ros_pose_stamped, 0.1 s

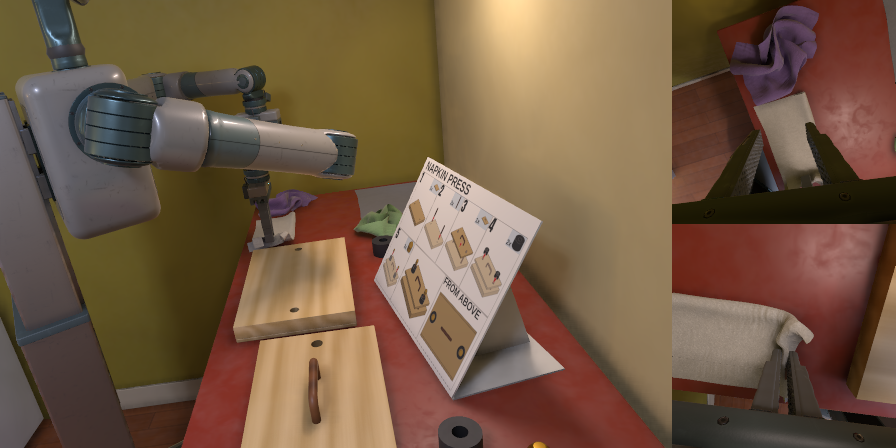R 437 145 28, 0 0 -100, -51 -86 0, 9. L 539 311 178, 0 0 -100, 76 -65 0, 59. Base. Camera -79 -1125 565, 47 81 -36, 83 -54 -14
right_pose: {position: {x: 0.4369, y: 0.1454, z: 0.0277}, orientation: {x: -0.964, y: 0.264, z: 0.001, w: 0.001}}
right_gripper: {position: 0.0094}
left_pose: {position: {x: 0.5392, y: 0.3113, z: 0.1778}, orientation: {x: -0.908, y: -0.420, z: 0.001, w: 0.002}}
left_gripper: {position: 0.0589}
base: {forward: 0.0000, left: 0.0000, turn_left: 0.000}

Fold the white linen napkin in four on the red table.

right_pose: {position: {x: 0.4372, y: 0.1471, z: 0.0537}, orientation: {x: -0.964, y: 0.264, z: 0.001, w: 0.000}}
right_gripper: {position: 0.0049}
left_pose: {position: {x: 0.5389, y: 0.3112, z: 0.1779}, orientation: {x: -0.908, y: -0.420, z: 0.000, w: 0.002}}
